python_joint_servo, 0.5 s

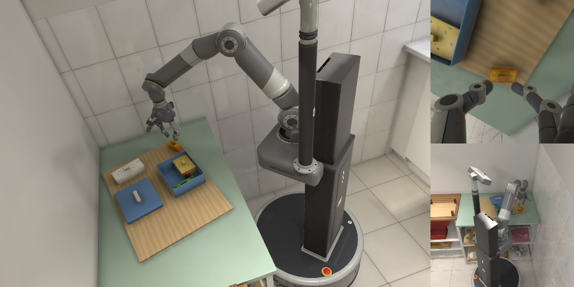R joints -20 28 5 93 -22 70 9, 586 229 103, 0 0 -100, 100 -3 0, 33, tips 0 -29 176, 30 125 157, 0 27 178, -30 125 157. Torso joints 660. Base. Camera -412 986 1019, 53 -56 -64, -80 -58 -16
arm.servo_j([-0.340, 0.494, 0.094, 1.621, -0.389, 1.214, 0.150])
arm.gripper.move(0.033)
arm.move_thumb(0.000, -0.029, 0.176)
arm.move_index(0.030, 0.125, 0.157)
arm.move_middle(0.000, 0.027, 0.178)
arm.move_ring(-0.030, 0.125, 0.157)
torso.move(0.660)
base.move(0.000, 0.000, 0.000)

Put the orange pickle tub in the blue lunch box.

arm.servo_j([-0.341, 0.535, 0.092, 1.651, -0.366, 1.126, 0.184])
arm.gripper.move(0.034)
arm.move_thumb(0.000, -0.030, 0.176)
arm.move_index(0.030, 0.124, 0.158)
arm.move_middle(0.000, 0.028, 0.178)
arm.move_ring(-0.030, 0.124, 0.157)
